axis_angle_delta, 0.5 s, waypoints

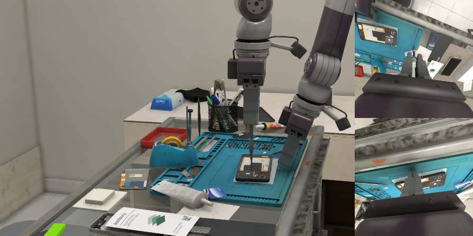R 324 130 32, 34 1 -94, -2 100 1, 2. L 365 307 177, 2 0 -100, -15 99 0, 14. Base. Camera 121 1414 486, 33 -91 -26, -94 -33 -3

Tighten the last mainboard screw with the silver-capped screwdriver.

right position: -0.1 -0.3 -0.6; rotation: 0.06 -0.30 -0.95 1.0; gripper: 0.6
left position: 0.0 0.0 0.0; gripper: 0.0
base: 0.0 0.0 0.0
